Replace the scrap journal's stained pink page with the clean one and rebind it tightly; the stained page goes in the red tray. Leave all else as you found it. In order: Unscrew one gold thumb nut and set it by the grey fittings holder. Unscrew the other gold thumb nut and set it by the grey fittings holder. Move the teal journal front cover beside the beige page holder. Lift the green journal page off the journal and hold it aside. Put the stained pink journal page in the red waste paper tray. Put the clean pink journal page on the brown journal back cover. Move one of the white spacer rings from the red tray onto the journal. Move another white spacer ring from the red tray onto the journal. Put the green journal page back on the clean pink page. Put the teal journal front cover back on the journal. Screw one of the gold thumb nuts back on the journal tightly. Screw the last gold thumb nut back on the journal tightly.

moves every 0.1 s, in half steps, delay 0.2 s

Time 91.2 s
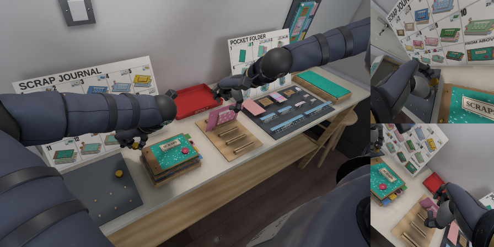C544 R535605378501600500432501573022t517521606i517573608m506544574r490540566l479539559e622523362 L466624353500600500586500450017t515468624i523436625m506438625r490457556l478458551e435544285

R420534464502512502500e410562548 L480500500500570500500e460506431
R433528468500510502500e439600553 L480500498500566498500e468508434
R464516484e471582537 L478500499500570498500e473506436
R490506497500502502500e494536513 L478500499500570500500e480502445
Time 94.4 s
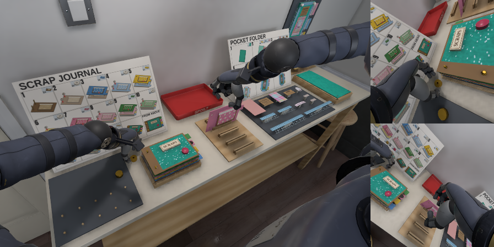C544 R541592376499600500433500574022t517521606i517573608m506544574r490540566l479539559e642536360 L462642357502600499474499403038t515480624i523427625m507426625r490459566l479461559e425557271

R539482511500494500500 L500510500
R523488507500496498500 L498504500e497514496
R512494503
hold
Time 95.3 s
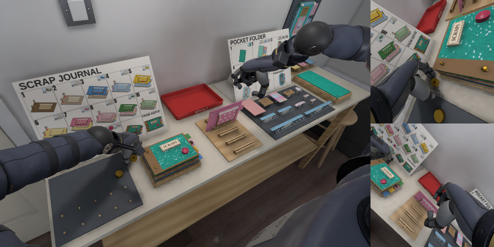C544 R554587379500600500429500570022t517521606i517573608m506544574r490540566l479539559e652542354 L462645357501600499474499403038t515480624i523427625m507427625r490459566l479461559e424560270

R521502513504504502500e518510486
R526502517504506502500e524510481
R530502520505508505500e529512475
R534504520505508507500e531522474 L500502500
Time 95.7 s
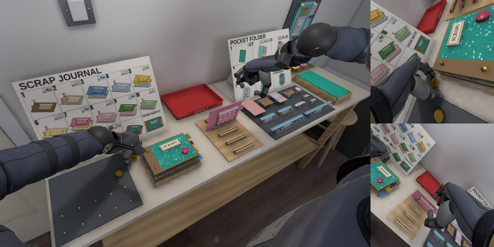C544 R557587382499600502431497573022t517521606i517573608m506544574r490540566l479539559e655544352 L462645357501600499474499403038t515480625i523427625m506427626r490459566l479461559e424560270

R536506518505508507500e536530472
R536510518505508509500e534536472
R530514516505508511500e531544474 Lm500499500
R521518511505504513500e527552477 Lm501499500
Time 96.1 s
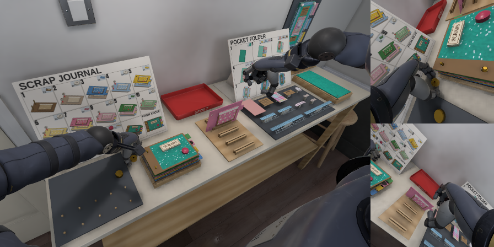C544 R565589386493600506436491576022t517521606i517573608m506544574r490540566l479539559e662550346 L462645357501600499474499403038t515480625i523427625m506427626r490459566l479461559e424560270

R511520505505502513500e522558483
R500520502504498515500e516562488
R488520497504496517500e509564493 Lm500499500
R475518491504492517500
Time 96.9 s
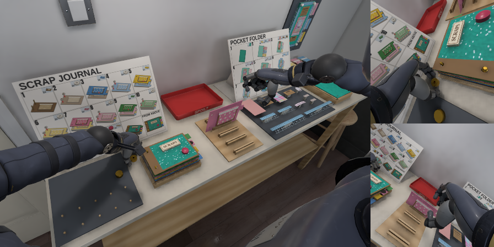C544 R559596385470595510436472571022t517521606i517573608m506544574r490540566l479539559e667566342 L462645357501600499475499403038t515480625i523427625m506427625r490459566l479461559e424560270

R441500471507482513500
R441496469507482513500
R447494469507482511500 Lt501500499
R455494472505484509500
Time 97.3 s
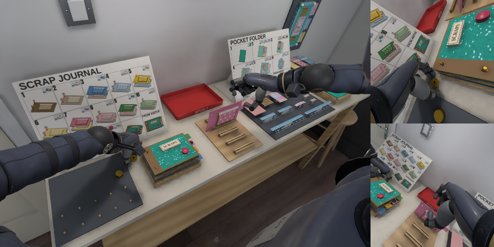C544 R547596379460591510430463561022t517521606i517573608m506544574r490540566l479539559e662550346 L462645357501600499474499403038t515480625i523427625m506427625r490459566l479461559e424560270

R463494475505486507500
R472496481503490504500 Lm500499501
R483496488502494502500 Lt500500501
R493498495502498502500
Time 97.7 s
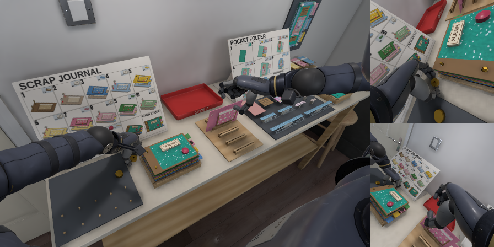C544 R538595374455589509426457552022t517521606i517573608m506544574r490540566l479539559e657546351 L462645357501600499474499403038t516480624i523427625m506427625r490459566l479461559e424560270

hold
R500500500
hold
hold
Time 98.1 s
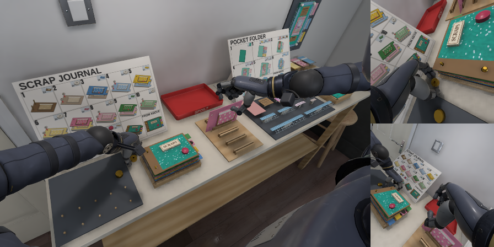C544 R537594373455589510426456551022t517521606i517573608m506544574r490540566l479539559e656546351 L462645357501600499474499403038t515479625i523427625m506427625r490459566l479461559e424560270

hold
R503500506500502500500
R510498513500506502500
R517498522500510502500
R524498531502514502500e518514486
R530496538502518504500e520520482
R535496543500522504500e524532481
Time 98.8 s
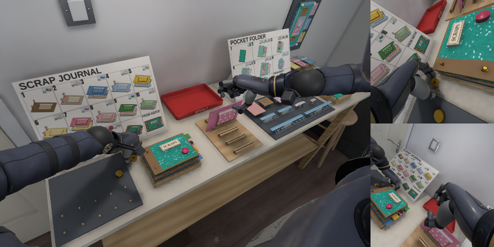C544 R540594376454588512429456555022t517521606i517573608m506544574r490540566l479539559e659549349 L462645357501600499474499403038t515479625i523427625m506427625r490459566l479461559e424560270

R541500545497524506500e525542479
R545502548497526508500e525546477
R545504548495528507500e525554479
R543510545493528509500e517564480 Lm500498500
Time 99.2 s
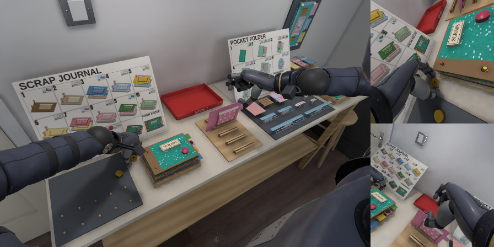C544 R548594386453586519441453566022t517521606i517573608m506544574r490540566l479539559e665557345 L462645357501600499474499403038t515479625i523427625m506427625r490459566l479461559e424560270

R537516541491526509500e514570484
R528522536489524511500e505578491 Le500504500
R515528528486522512500e492584499
R497528522486518512500e483588506
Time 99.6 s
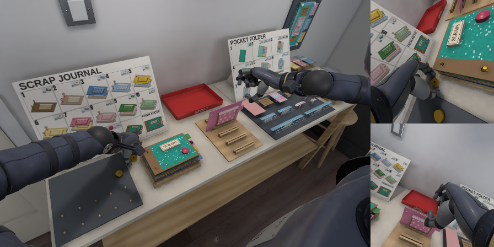C544 R556596395451584523458454579022t517521606i517573608m506544574r490540566l479539559e668572341 L462645357501600499475499403038t515480625i523427625m506426625r490459566l479461559e424560270

R480532512485514510500e472590515
R463530506485508510500e455586525
R444526497485502510500e444582532 Lm500500501
R427520487485498506500e430572542
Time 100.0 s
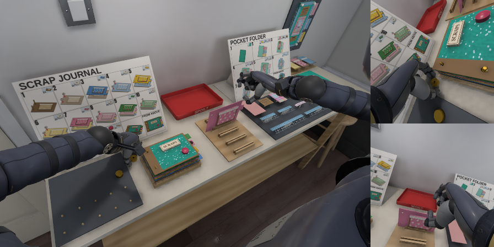C544 R555602399447582520472460588022t517521606i517573608m506544574r490540566l479539559e662591344 L462645357501600499475499403038t515480625i523427625m506426625r490459566l479461559e424560270

R412514477487494505500e420560549
R401506468490490503500e411548552
R396498459494486499500e405534553
R395490451497482496500e401518555
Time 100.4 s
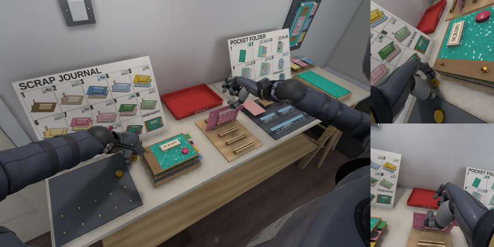C544 R538606395442581510472468591022t517521606i517573608m506544574r490540566l479539559e645605354 L462645357501600499474499403038t515480625i523427625m506427625r490459566l479461559e424560270

R396484445501480494500e399504552
R401480440505480491500e399490550
R407478438507480489500e400482544
R417476438509480489500e405474539
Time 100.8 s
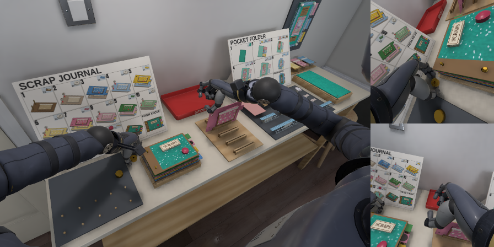C544 R516604384445583502459471586022t517521606i517573608m506544574r490540566l479539559e623606365 L462645357501600499474499403038t515480625i523427625m506427626r490459566l479461559e424560270

R427478439514482488500e413468534
R439480440516484488500e420462527
R446482445516486488500e429460522
R455484452516488488500e438462517
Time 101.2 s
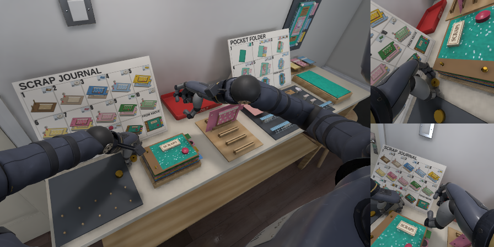C544 R499600371452588502445468577022t517521606i517573608m506544574r490540566l479539559e604599373 L462645357501600499474499403038t515480625i523427625m506427626r490459566l479461559e424560270

R465486459513490490500e446464512
R474488469511492491500e461470509
R481492476511494493500e469476506
R486494482509496495500e475482503
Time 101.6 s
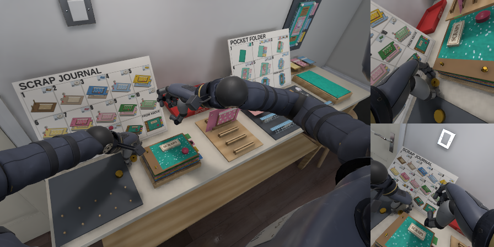C544 R490597361459591508436465569022t517521606i517573608m506544574r490540566l479539559e592592375 L462645357501600499474499403038t515480625i523427625m506426626r490459566l479461559e424560270

R491498489e486488502 Lm500499500
Re498496502
R500500500500498500500
hold
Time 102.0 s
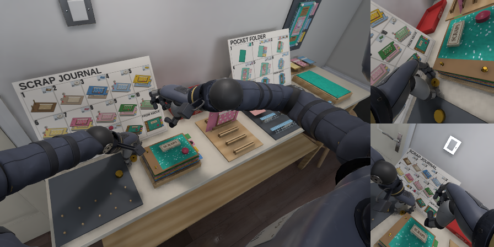C544 R488596358462592512433464565022t517521606i517573608m506544574r490540566l479539559e588589376 L462645357501600499474499403038t515480625i523427625m506426625r490459566l479461559e424560270

Lm501500500
Rt500499500i500501499 Lt500496500i500501501m500502500
Lt500488499i500510500m500511500
Li500511500m500512500
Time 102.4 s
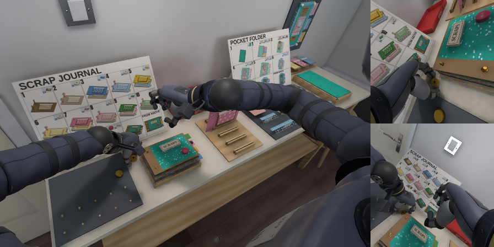C544 R488596358462592511433464565022t517521606i517573608m506544574r490540566l479539559e589589376 L462645357501600499475499403038t516479625i523427625m507426625r490459566l479461559e424560270

Lt500495500i500506500m500507500
Lm500504500
Lt500498499i500501499m500500499r500500499
Lt501493498i500504499m499502499r500500497l500500498
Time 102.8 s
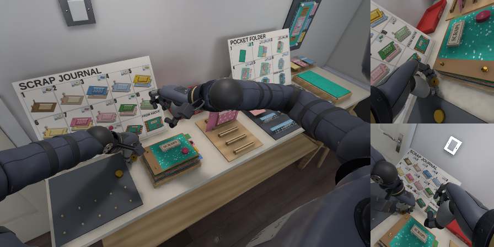C544 R488596358462592511433464565023t517520606i517573607m506544574r490540566l479539559e589589376 L462645357501600499475499403020t515471625i524435626m507437625r490459566l479461559e424560270

Lt501491497m499502498l501500497
Li499506499m500503499r500500497
Lr500500497l501499497
Lr500500497
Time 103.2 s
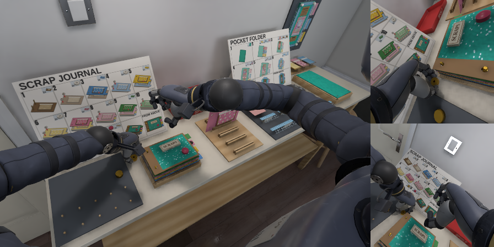C544 R488596358462592511433464565023t517520606i517573607m506544574r490540566l479539559e589589376 L462645357501600499475499403017t515469623i524435625m506438624r490459563l479461557e424560270

Lt501494499r500500497l500500498
Lt501496500i499505499m500501500r500500497l500500498
Ll500500498
Lr500499498l500499498
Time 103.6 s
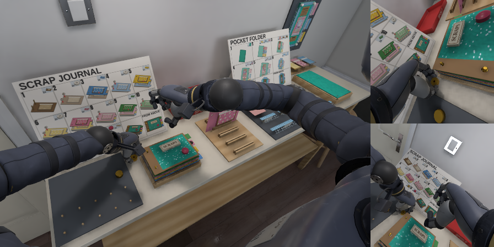C544 R488596358462592511433464565023t517520606i517573607m506544574r490540566l479539559e589589376 L462645357501600499475499403017t515469624i524435625m506439624r490460560l479460554e424560270

L500498500i500504499
L500496500
R500498498 L500486500r499499499l500499500
R500498496502500502500 L500474500t502493499i499506499m500502500
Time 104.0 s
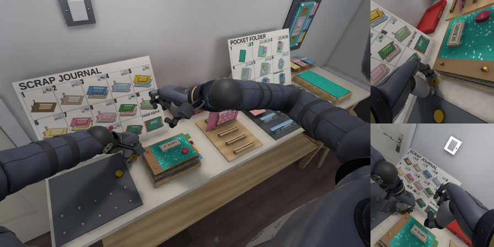C544 R488596358462592511433464565023t517520606i517573607m506544574r490540566l479539559e589589376 L462645357501600499474499403018t515469624i524435626m506439624r491459558l479459552e424560270

R501494492503498506500 L498456498
R502488486505496511500 L494438497
R502482480506492517500 L495430495499500494500e497470477
R501480478508490521500 L495432495497498488500t502494498i499505498e497476477
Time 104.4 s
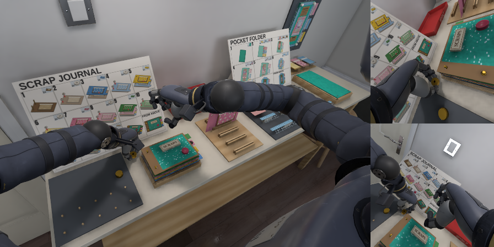C544 R488594357458590513433460563023t517520606i517573607m506544574r490540566l479539559e589590376 L461636357501600499475499403017t515469625i524436626m506439625r490458557l478459552e424556267

R501478476507490523500 L495444493494496481500t502496499i499504499m500501500r500500501l500501501
R501478474507490523500 L495458493491496475500r500500502
R501478474507490523500 L495470491490494467500t501494499i499505499l501501502
R501478476507492523500 L495474491488494464500t501493498m500501499l501500501
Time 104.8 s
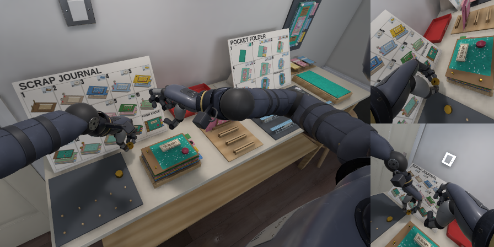C544 R487589352443581514437446556023t517520606i517573607m506544574r490540566l479539559e593593375 L461624355515599495477499403018t516470625i524435626m506439625r490458558l478459553e422554262

R501478476509492523500 L495476491488494464500l501500500
R501478474509490525500 L495476491488494462500t501494498r500500499
R499480478507488525500 L495478489488494462500t501494498
R496484481507488525500 L495478489488494464500t501493498i499506498
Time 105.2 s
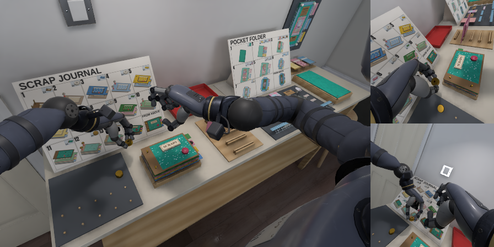C544 R487584346429569514444432548023t517520606i517573607m506544574r490540566l479539559e596598373 L461618353541591489480496402017t516469624i524435626m506439625r490458559l479460554e421560258

R493492487509490525500 L497478492490494465500l500499499
R491500493509490527500 L497478492490492463500r500500499
R488506499509490527500e525546475 L497478490488492462500
R488508503511488527500e526548471 L497478490488494464500
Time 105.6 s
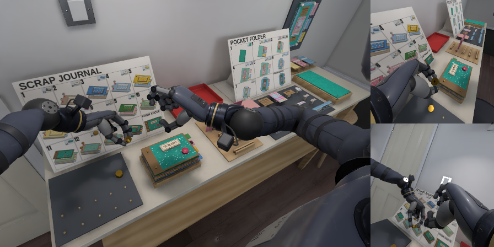C544 R485581343416554512454420539023t517520606i517573607m506544574r490540566l479539559e600606370 L461613351564575485484494401017t515469624i524436626m506439625r490458558l478459553e420566256

R488508501511488527500e520550468 L497480490488494464500e499532494
R488510503507490523500e512552465 L499480490488494464500e499544490
R490506501506492517500e504542468 L497480490488494462500e501548488
R494504499505496513500e503530476 L497480490488494462500e501548488
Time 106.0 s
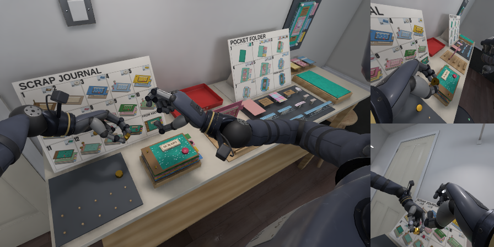C544 R482582344407536508467410530023t517520606i517573607m506544574r490540566l479539559e604616363 L461608349582554483486489402017t515469624i524436626m506439625r490458558l478459553e420572254

R498502500 L499482490488494464500e504546484
L501482490490494465500e505548489
L501480490490494463500e506544485
L503478488488494462500e508546483
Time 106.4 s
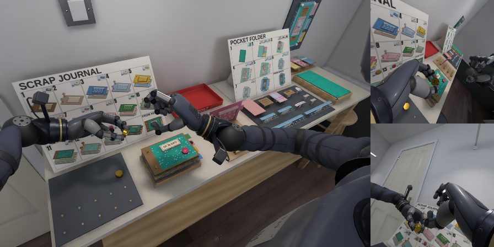C544 R481583344405531507472408528023t517520606i517573607m506544574r490540566l479539559e604620360 L462603347594529484488485402017t515469624i524436626m506439625r490458558l478459553e420582252

L509476489488494464500t503493499r500499499e508544481
L517474492488494464500e510544481
R500500500 L525470495488494464500e512546481
L533466496490494463500e516550482
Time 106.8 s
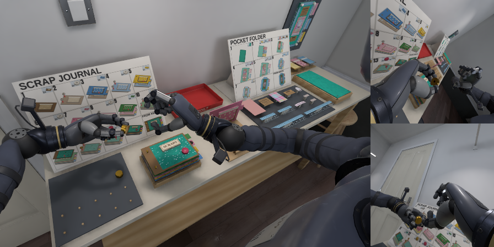C544 R481583344405531507472408528023t517520606i517573607m506544574r490540566l479539559e604620360 L463596345599502487488480403017t516470625i524436626m506439624r490457557l478459552e422592248

L535466496490494465500e514542482
L533470496490494469500e514536484
L525476497493496477500e512528487
L516484498496498485500e509520493
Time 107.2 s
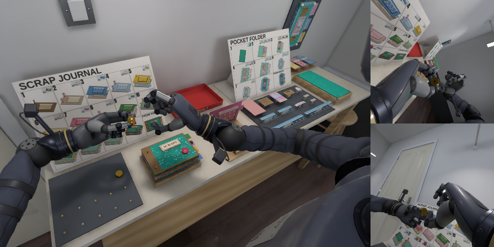C544 R481583344405531507472408528023t517520606i517573607m506544574r490540566l479539559e604620360 L470588344597476493487476404017t516469625i524436626m506439624r490457557l478459552e425601244

L508492499e504512497
L504498500500500498500
L500500500500500498500
L500500500
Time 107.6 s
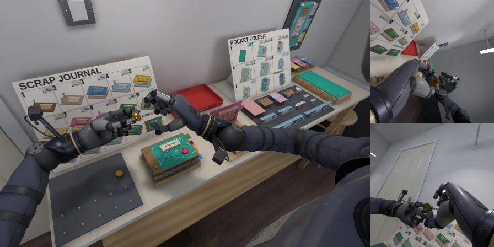C544 R481583344405531507472408528023t517520606i517573607m506544574r490540566l479539559e604620360 L472586344595469494486475404017t516469625i524436626m506439624r490457557l478459552e426604243

hold
R498500500496500502500
R494502501492502503500
R485504504486504502500
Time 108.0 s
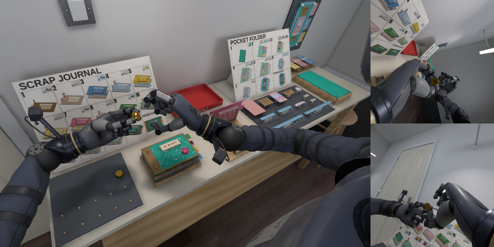C544 R481583344405531506472408529023t517520606i517573607m506544574r490540566l479539559e603621360 L472586344595468494486475404017t516469625i524436626m506439624r490457557l478459552e426604243

R481504504479506504500
R479506504479506504500 Lt501493498
R480508502483504504500
R482506502490504503500
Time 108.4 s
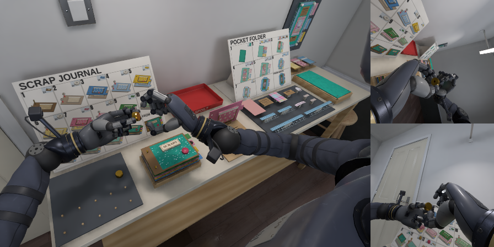C544 R477584344405529506475412541023t517520606i517573607m506544574r490540566l479539559e598625356 L472586344595468494486475404017t516469625i524436626m506439624r490457557l478459552e426604243

R484504502
R486502502
R486504500
R490504501
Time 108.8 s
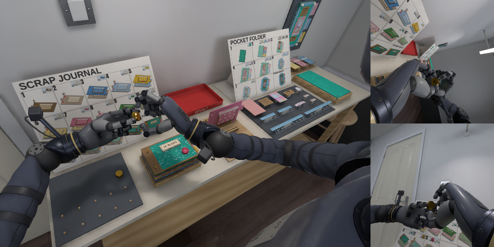C544 R474585345404529506477414546023t517520606i517573607m506544574r490540566l479539559e594628354 L472586344595469494486475404017t516469624i524436626m506439624r490457557l478459552e426604243

R494502499
R496500500
hold
hold
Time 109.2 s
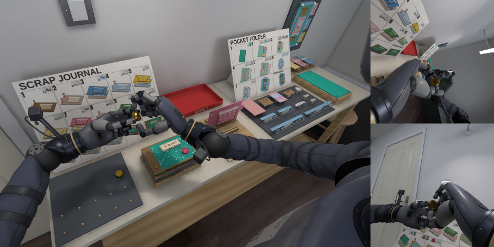C544 R472586345404529506477414546023t517520606i517573607m506544574r490540566l479539559e593628353 L472586344595469494486475404017t516469624i524436626m506439624r490457557l478459552e426604243

hold
Rt500507500i500494500
Rt501512500i501489500
Ri501489501
Rt500507500i500495500
Rt499494500i500500499
